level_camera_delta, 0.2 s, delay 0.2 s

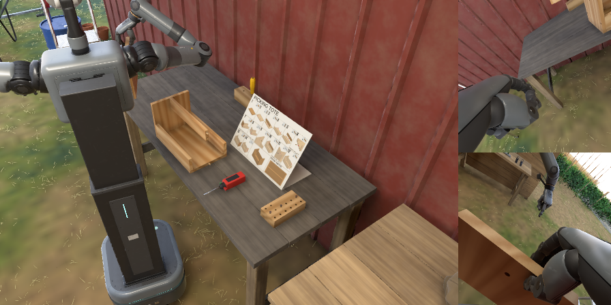R -502 774 1677, 0 100 1, -98 0 -20, 11, tips 17 32 123, 25 59 125, 6 59 124, -14 58 121. L -1022 964 1535, 0 100 -1, -57 0 -82, 0, tips 35 -77 95, 29 -110 121, 6 -40 65, -13 -37 59. Base. Camera 2048, -1 66 76, 100 1 0

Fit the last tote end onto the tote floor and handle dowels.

R499500503499500500489t508548470i497468482m500484492r500494498 L499501502500500500500t500500500i500500500m500500500r500500500 B475500500
